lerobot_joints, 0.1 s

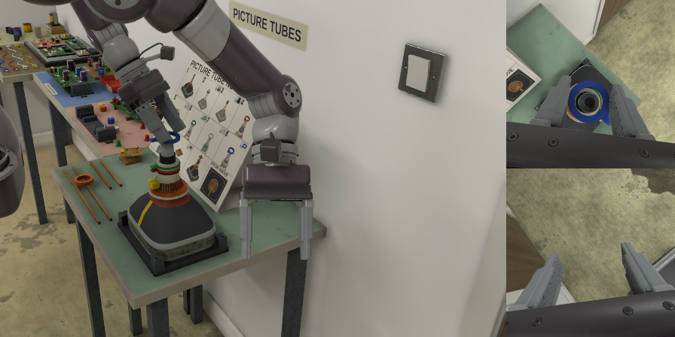R joints 17 21 65 50 139 -62 129, 405 -428 247, -31 -51 -81, -86 51 1, 74. L joints -16 8 51 96 100 23 44, 444 -9 267, 33 -49 -81, -83 -56 0, 49. Torso joints 808. Base. Camera 33 -895 690, 51 73 -46, 83 -56 3
{"right_j1.pos": 17.0, "right_j2.pos": 20.7, "right_j3.pos": 64.7, "right_j4.pos": 50.4, "right_j5.pos": 139.3, "right_j6.pos": -61.6, "right_j7.pos": 128.9, "right_grip.pos": 78, "left_j1.pos": -16.1, "left_j2.pos": 8.1, "left_j3.pos": 51.1, "left_j4.pos": 96.0, "left_j5.pos": 100.5, "left_j6.pos": 22.5, "left_j7.pos": 44.5, "left_grip.pos": 52, "t1.pos": 808.0, "forward.pos": 0.0, "left.pos": 0.0, "turn_left.pos": 0.0}

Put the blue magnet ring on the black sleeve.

{"right_j1.pos": 17.0, "right_j2.pos": 20.6, "right_j3.pos": 64.7, "right_j4.pos": 50.5, "right_j5.pos": 139.3, "right_j6.pos": -61.6, "right_j7.pos": 129.0, "right_grip.pos": 78, "left_j1.pos": -17.6, "left_j2.pos": 13.2, "left_j3.pos": 48.7, "left_j4.pos": 94.7, "left_j5.pos": 98.3, "left_j6.pos": 19.8, "left_j7.pos": 47.3, "left_grip.pos": 42, "t1.pos": 808.1, "forward.pos": 0.0, "left.pos": 0.1, "turn_left.pos": 0.0}
